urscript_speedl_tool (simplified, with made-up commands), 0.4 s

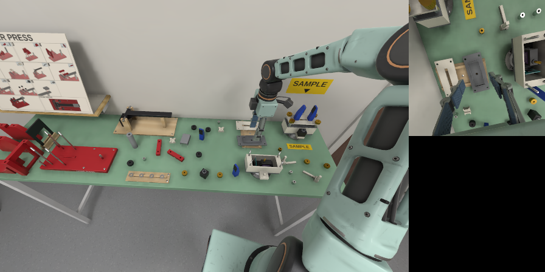R 221 568 504, -1 100 -1, 1 -1 -100, 66. Base. Camera 653, 0 77 64, 100 0 0

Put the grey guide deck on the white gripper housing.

speedl(in_tool([0.000, -0.001, 0.005, 0.00, 0.00, 0.00]), a=5)
rq_move(133)
set_base([0.000, 0.000, 0.000])
